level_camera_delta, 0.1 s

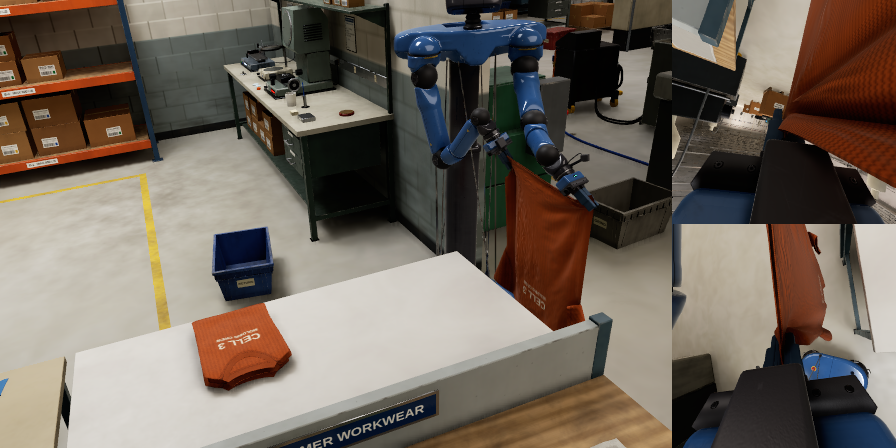R 622 830 2065, 48 80 -36, -87 37 -32, 7. L 771 828 1656, 47 57 -67, 78 9 62, 7. Base. Camera 2022, -4 45 89, 100 8 0

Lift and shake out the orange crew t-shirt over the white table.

R500500500500500500493 L501500500500500500493 B500500500
